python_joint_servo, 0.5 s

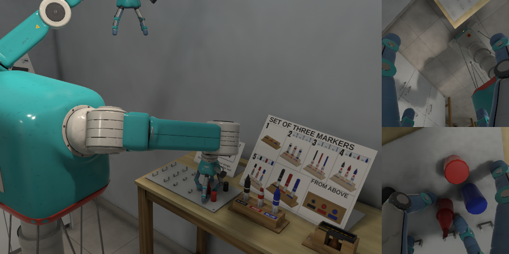R joints 67 47 -84 76 84 -68 -66, 516 -281 25, -1 -1 -100, -32 95 0, 33, tips 0 -23 123, 73 0 123, 0 23 123, -73 0 123. L joints 139 13 -136 18 -12 116 -61, 476 51 578, 0 0 -100, 0 -100 0, 126, tips 0 73 123, 73 0 123, 0 -73 123, -73 0 123. Torso joints 493. Base. Camera -488 -851 751, 77 51 -38, 56 -83 3
right.servo_j([1.165, 0.827, -1.463, 1.321, 1.469, -1.179, -1.155])
right.gripper.move(0.033)
right.move_thumb(0.000, -0.023, 0.123)
right.move_index(0.073, 0.000, 0.123)
right.move_middle(0.000, 0.023, 0.123)
right.move_ring(-0.073, 0.000, 0.123)
left.servo_j([2.427, 0.222, -2.381, 0.306, -0.206, 2.031, -1.063])
left.gripper.move(0.126)
left.move_thumb(0.000, 0.073, 0.123)
left.move_index(0.073, 0.000, 0.123)
left.move_middle(0.000, -0.073, 0.123)
left.move_ring(-0.073, 0.000, 0.123)
torso.move(0.493)
base.move(0.000, 0.000, 0.000)

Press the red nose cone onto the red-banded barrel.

right.gripper.move(0.017)
right.move_thumb(0.000, -0.016, 0.123)
right.move_middle(0.000, 0.016, 0.123)
left.servo_j([2.426, 0.221, -2.382, 0.304, -0.206, 2.033, -1.064])
